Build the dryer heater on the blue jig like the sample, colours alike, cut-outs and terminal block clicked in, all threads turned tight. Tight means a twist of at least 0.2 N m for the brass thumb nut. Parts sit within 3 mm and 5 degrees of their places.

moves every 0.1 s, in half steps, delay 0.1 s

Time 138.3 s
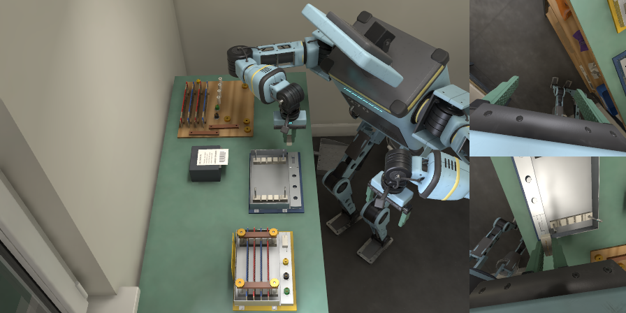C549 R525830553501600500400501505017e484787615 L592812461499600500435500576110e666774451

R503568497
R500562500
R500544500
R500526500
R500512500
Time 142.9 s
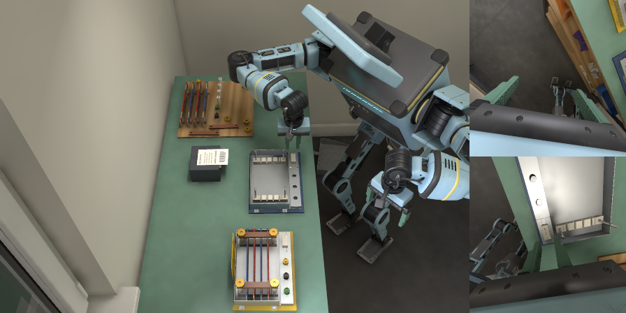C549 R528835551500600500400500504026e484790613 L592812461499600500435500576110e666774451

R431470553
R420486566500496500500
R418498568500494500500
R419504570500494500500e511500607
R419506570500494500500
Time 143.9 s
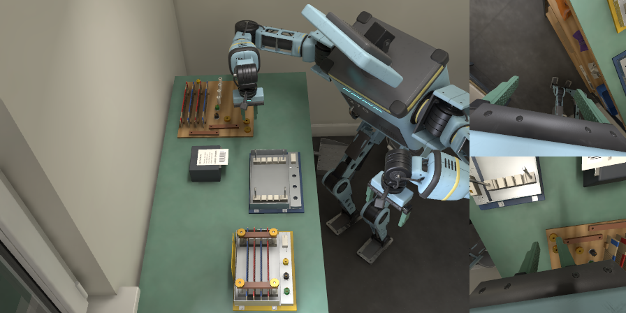C549 R488831588501600500400501495033e490789661 L592812461499600500435499576110e666774451

R428504580500494502500
R430504580500494502500
R432506581502494500500
R433506583502494500500
R435506585
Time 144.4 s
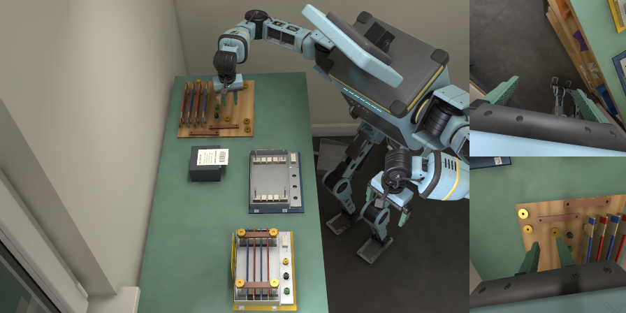C549 R469832610501600501401501490033e500789677 L592812461499600500435499576110e666774451

R437506586500496502500
R438504588500494502500
R440504590500494500500
R440506590500494500500
R443506591500494500500
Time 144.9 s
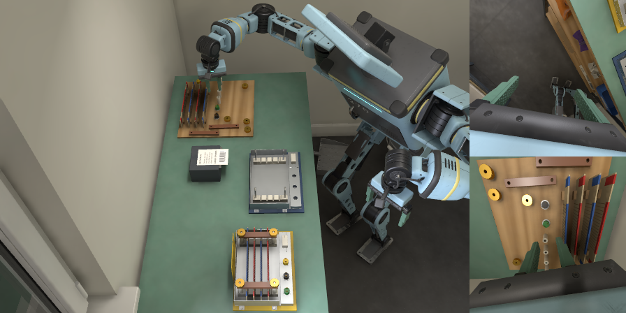C549 R453833635501600501401501485033e507788686 L592812461499600500435499576110e666774451

R445506592500494502500
R447508592500494502500
R448512594
R450520589500496500500
R459530581
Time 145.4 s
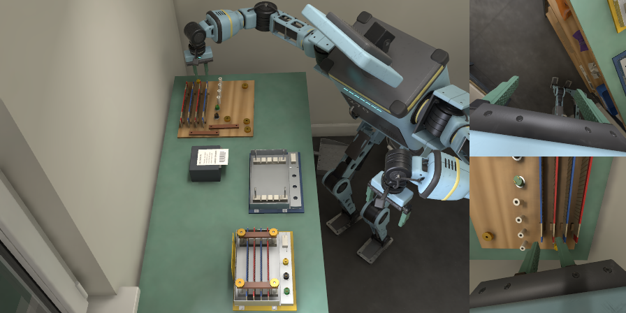C549 R439836660500600500402500481033e510787688 L592812461499600500435499576110e666774451

R471540557
R483546531
R493538512
R499526502
R501514498
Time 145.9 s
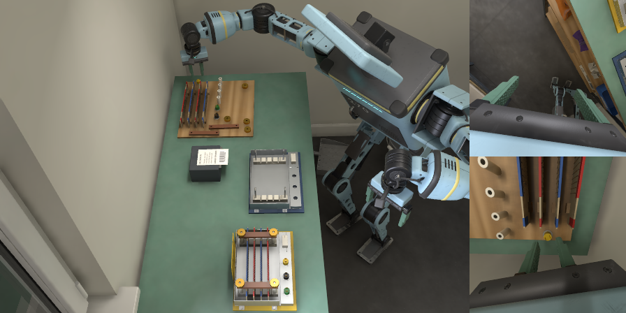C549 R433846672500600501402501480033e508788687 L591812461499600500435500576110e666774451

R500508498
hold
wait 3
R502500500
hold
hold
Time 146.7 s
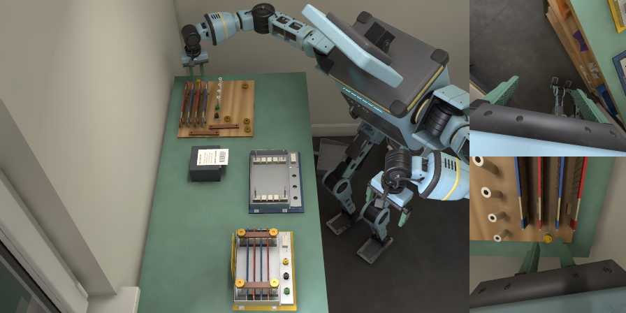C549 R433847671500600501402500480033e508789687 L592812461499600500435500576110e666774451

hold
R502516500500498500500
R502532500
R500536500
R500530498
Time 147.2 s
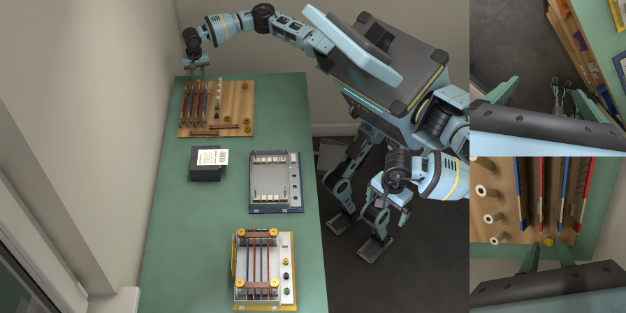C549 R434852671500600501402500479033e508789687 L592812461499600500435500576110e666774451

R500518500
hold
hold
hold
R500500500500500502467
hold
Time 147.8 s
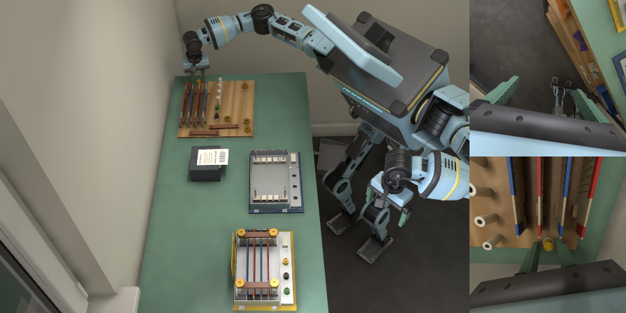C549 R434855671500600501402500479033e508789687 L592812461499600500435500576110e666774451

R500500500500500500500
hold
hold
hold
R500482500
R500462500
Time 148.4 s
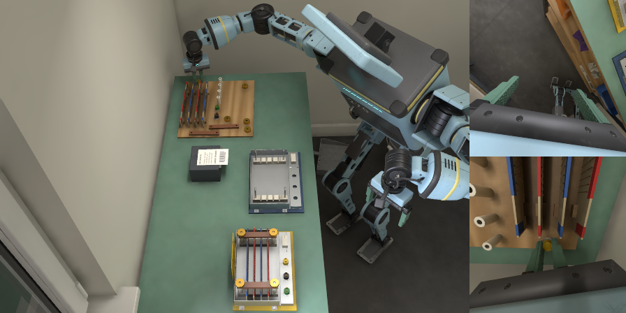C549 R434855671500600501402500479017e508789687 L592812461499600500435500576110e666774451

R500436502
R503420497
R514424482500498500500
R527440462500496500500
R544460439500490500500
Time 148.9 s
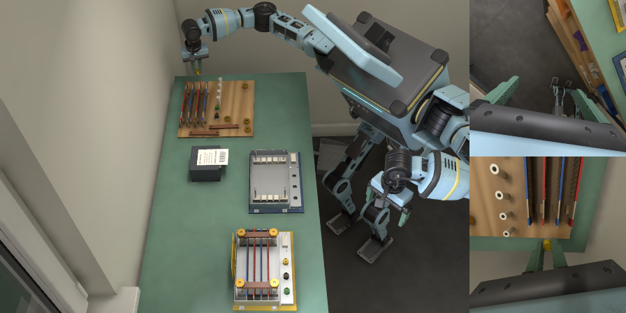C549 R435839670499600501402499478017e510787688 L592812461499600500435500576110e666774451

R556476420500484500500
R564490411500480498500
R564498409500478498500
R564502409500476498500
R566502409500476498500
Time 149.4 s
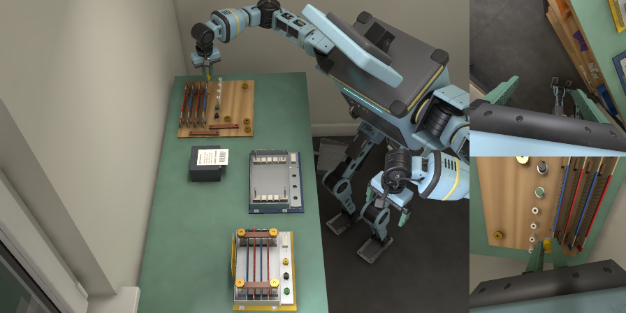C549 R449832649499600501407499464017e513785691 L592812461499600500435500576110e666774451

R566502409500476498500
R564502409500476498500
R564500409498476499500
R564500409498476499500
R564500411500476498500
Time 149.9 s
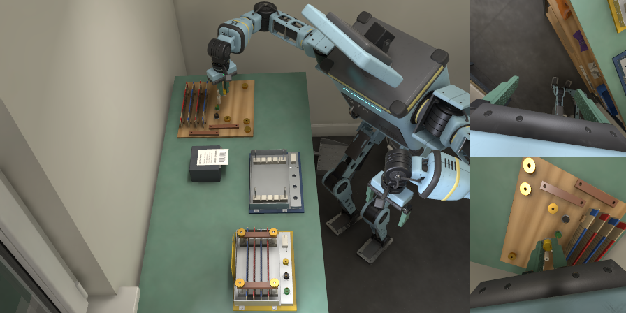C549 R466833624500600501417500444017e508787687 L592812461499600500435500576110e666774451

R562502412500478500500e459514453
R562502410500478500500e455510445
R562500410500476498500e455512435
R564500411500476498500
R564500411500476500500
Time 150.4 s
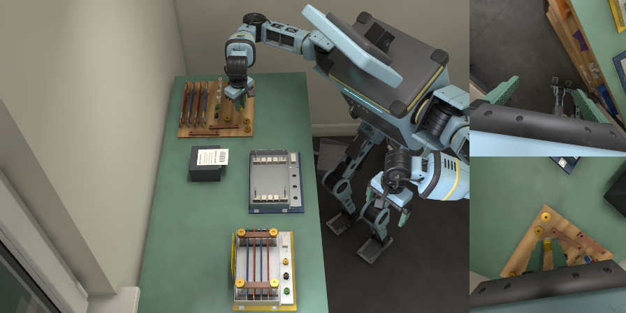C549 R483833599500600501431501427017e497791673 L592812461499600500435500576110e666774451

R564502411500476500500
R562500410500476498500
R562500410500476498500
R564500409500478500500e475506393
R564500411498478500500e484490390
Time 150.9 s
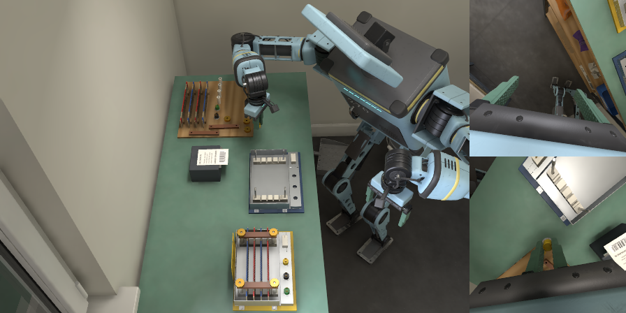C549 R499833575501600501449501414017e486796647 L591812461499600500435500576110e666774451

R564500411498476500500e491482393
R562500412500476498500e499486391
R562502410500478498500e507496391
R562506410500480500500
R563514414500482500500
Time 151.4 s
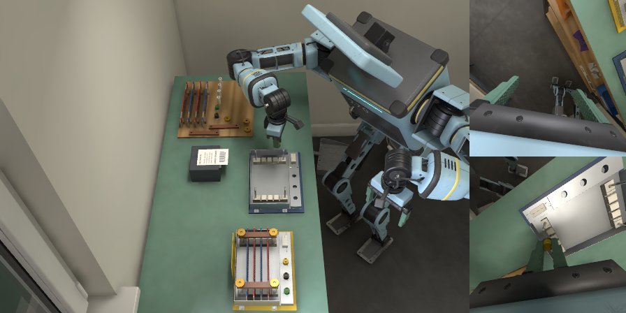C549 R516833550501600501469501405017e484793617 L592812461499600500435500576110e666774451

R555530426500488500500
R542542440498494499500
R524552465
R509554487
R500544498
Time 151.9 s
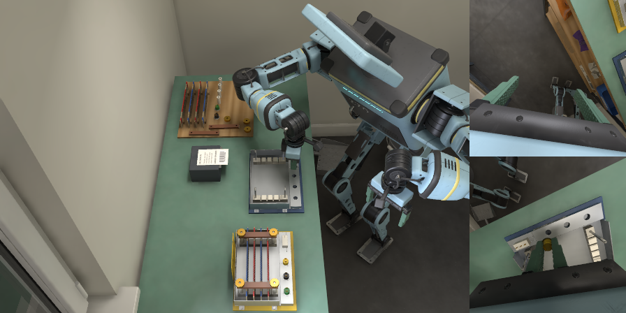C549 R529842532501600501478501402017e490799597 L592812461499600500435500576110e666774451

R498528500
R498514500
R500508502
hold
R500500500
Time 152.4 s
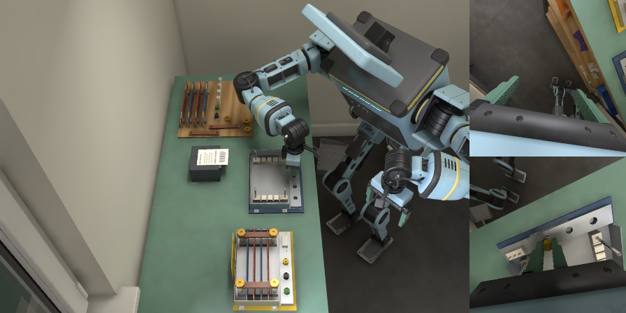C549 R529849532501600501478501402017e490803597 L592812461499600500435500576110e666774451

hold
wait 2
R500504500
R502510500500500502500
R502516501e500498498
R500518500e499502502
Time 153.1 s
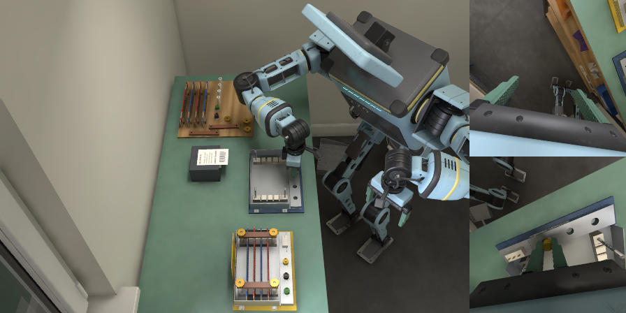C549 R529851532501600501478501402017e490803597 L592812461499600500435500576110e666774451

R500512500
R500506500
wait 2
R500508500
R500514500
R500520500
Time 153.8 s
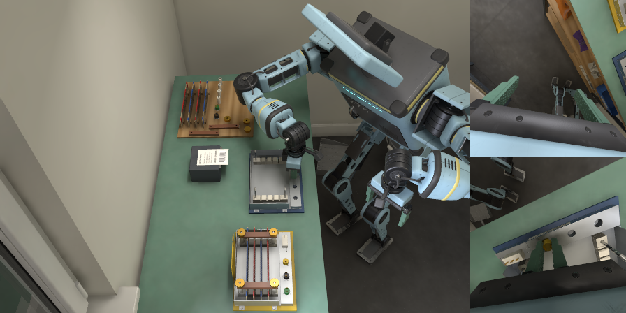C549 R529853532500600501478501402017e490804597 L592812461499600500435500576110e666774451

R500526500
R500530500
R500530500
L498502499502500500500
R500530500
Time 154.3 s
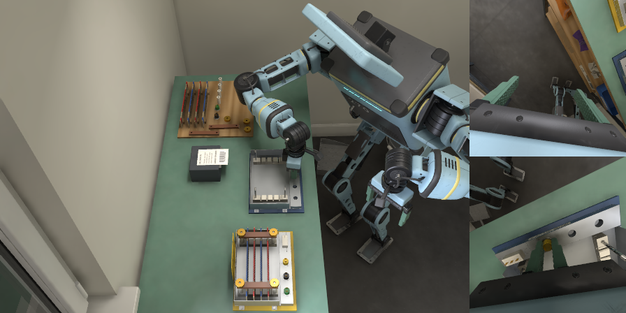C549 R529854532500600501478500402017e490804597 L592812462499600500435500576110e666774451

L497500497
hold
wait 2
R500516500
R500504500
R500500500
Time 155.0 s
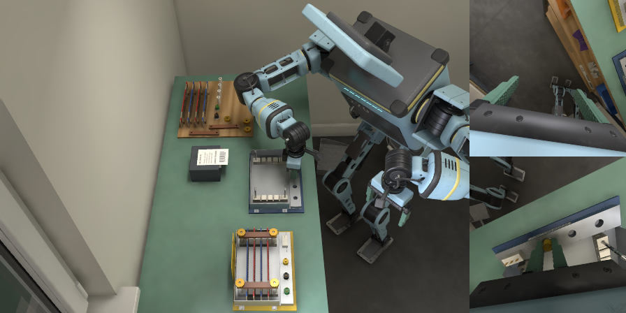C549 R529854532500600501478501402017e490804597 L592812461499600500435499576110e666774451

R500498500
R500496500
R500496500500500500500
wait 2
R500496500500500500512
hold
R500498500
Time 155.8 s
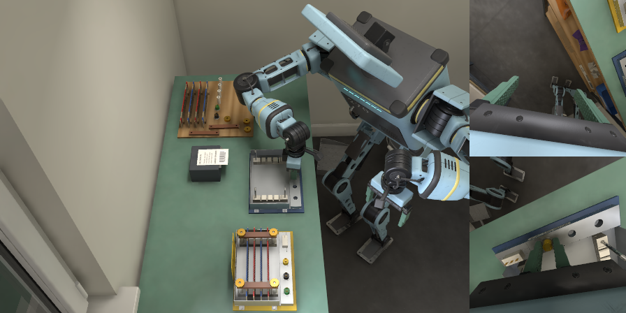C549 R529853532500600500478500402028e490804597 L591812461499600500435499576110e666774451

hold
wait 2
R500482500
R500462502
R495444505
R487436514500500500504
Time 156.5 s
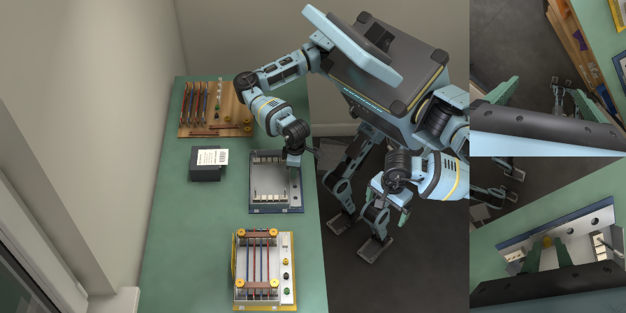C549 R529849532500600500478500402029e490802597 L591812461499600500435499576110e666774451

R466444538
R445460561500502500500e475474570
R431476576e473482596
R426488581502502500500e478492607
R424496583502502500500e486496609
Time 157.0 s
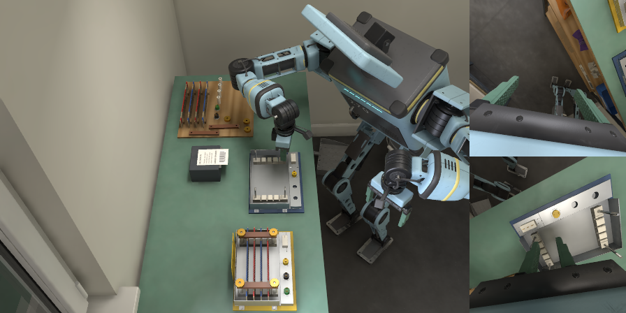C549 R518836544500600500477500403033e485795611 L591812461499600500435499576110e666774451

R424500583502504500500e493498611
R424500581e501496609
R424500581500502500500
R424500581500504500500
R424500583
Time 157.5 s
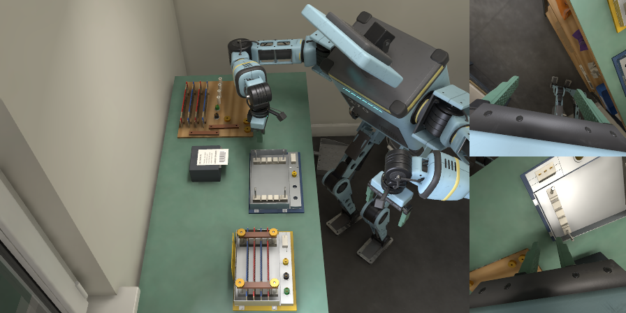C549 R500836564500600500475500403033e485794641 L591812461499600500435499576110e666774451

R424498581502502501500
R424498581502502501500
R424500581500504500500
R424500581500504500500
R426502581
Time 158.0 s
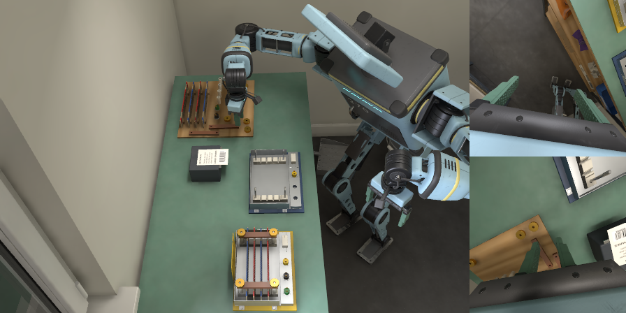C549 R478836589500600501472501404033e492793664 L591812461499600500435499576110e666774451

R426504581500502502500
R427512578500504500500
R432524573
R451538552
R472546530
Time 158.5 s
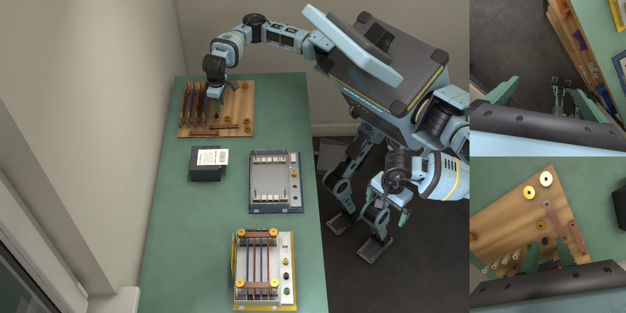C549 R458838611501600500470501405033e499791676 L591812461499600500435499576110e666774451

R488538511
R497526503
R500516500
R500508500
hold
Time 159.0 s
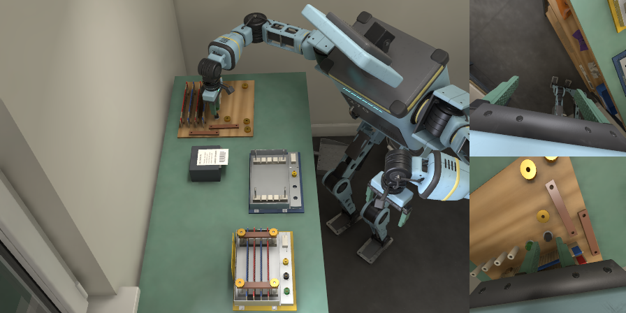C549 R455847616500600501470501405033e500792677 L591812461499600500435499576110e666774451

hold
R500500500
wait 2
R501508498
R501516498
R501526498498500500500
R500530500
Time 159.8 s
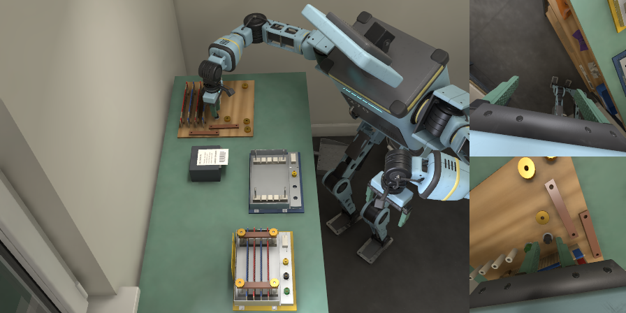C549 R455849615500600501469501405033e500793677 L591812461499600500435499576110e666774451

R500528502e500498502
R500520500e500498500
R500510498e500496502
Re500498500
hold
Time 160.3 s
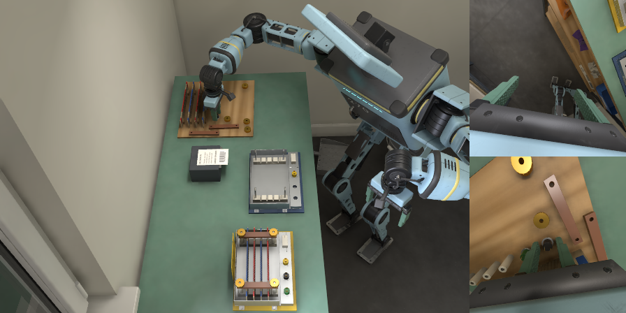C549 R455855615500600500469500405033e500793677 L591812461499600500435499576110e666774451

hold
R500500500500500500467
hold
hold
hold
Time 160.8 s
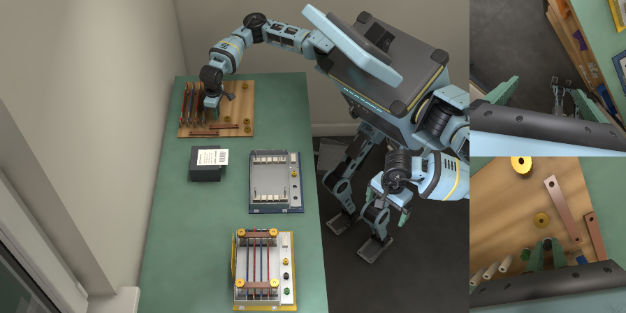C549 R455855615500600500469500405017e500793677 L591812461499600500435499576110e666774451

hold
hold
R500482500
R500462500
R501442498
R508432492
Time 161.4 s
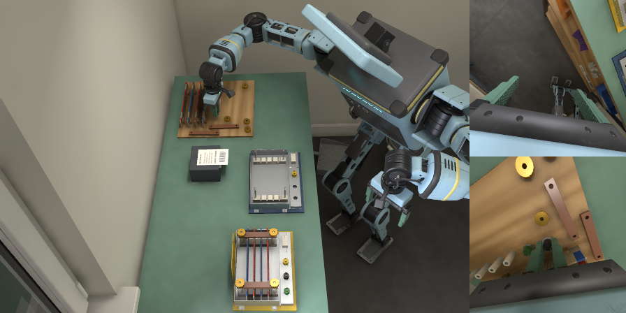C549 R455850615500600500469500405017e500792677 L591812461499600500435499576110e666774451

R525436469500498502500
R544450445502494500500
R556468428502492500500
R564480418500490500500
R567490417500488500500
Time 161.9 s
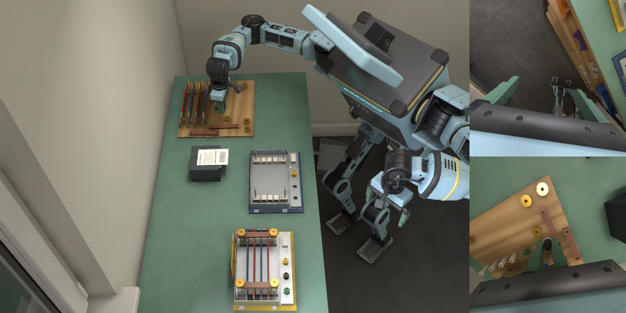C549 R465836602499600501474500404017e497791673 L591812461499600500435499576110e666774451

R567494417500488498500e471502443
R569496414500488498500e470500438
R569496414500488500500
R567496415500488500500
R567494415498488500500
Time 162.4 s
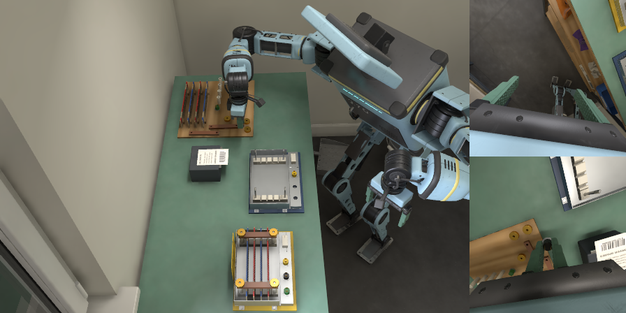C549 R483835579499600501485501401017e488792656 L591812461499600500435499576110e666775451

R567496415500488500500
R567496415500488500500
R567496415500488498500
R567496415500488498500e498496403
R567496415500488500500
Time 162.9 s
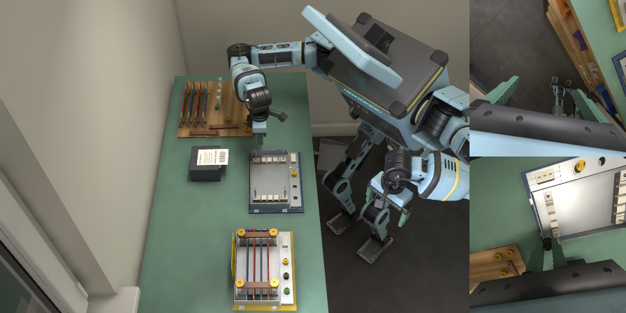C549 R501833555500600501496501400017e483794631 L591812461499600500435499576110e666775451

R567496415498488500500
R569498416500488500500e518484400
R567498415500488500500e523468405
R565504415498488500500e530480408
R562516420498490499500e534498415
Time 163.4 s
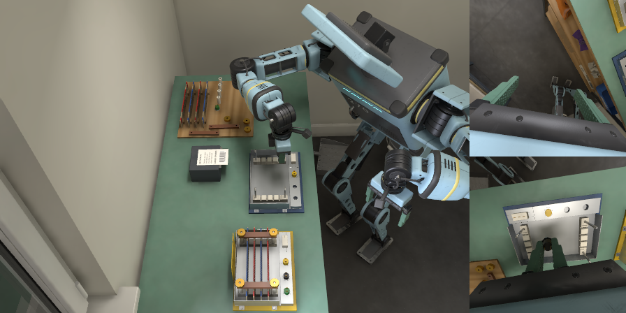C549 R519833532500600501507501400017e487790603 L591812461499600500435499576110e666774451

R550532438e531514434
R533546459500498500500
R517556479
R505556495
R500542500
